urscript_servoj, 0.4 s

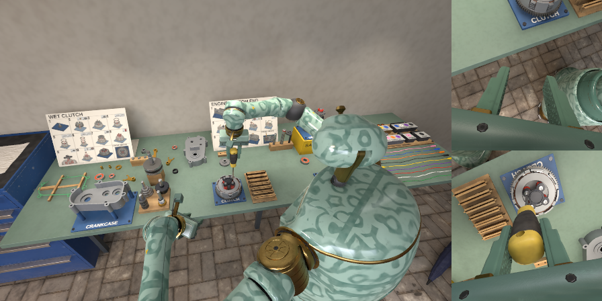R joints 114 10 -83 84 -120 126 76, 467 2 272, 1 0 -100, 69 73 0, 32. L joints 68 89 -60 126 134 -66 -24, 403 274 174, 23 -63 -74, -94 -34 1, 42. Torso joints 303. Base. Camera 34 467 865, 54 -52 -67, -70 -71 -1
servoj([1.9938, 0.1674, -1.4499, 1.4695, -2.0979, 2.1946, 1.3269]) # right
rq_move(180) # right
servoj([1.1831, 1.5550, -1.0386, 2.1935, 2.3431, -1.1485, -0.4181]) # left
rq_move(157) # left
set_torso([0.303])
set_base([0.000, 0.000, 0.0000])

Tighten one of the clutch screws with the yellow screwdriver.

servoj([2.0685, 0.1676, -1.5424, 1.4542, -1.9521, 2.0848, 0.3733]) # right
rq_move(203) # right
servoj([1.1813, 1.5541, -1.0403, 2.1927, 2.3409, -1.1465, -0.4198]) # left
set_torso([0.304])
set_base([0.000, 0.000, 0.0004])
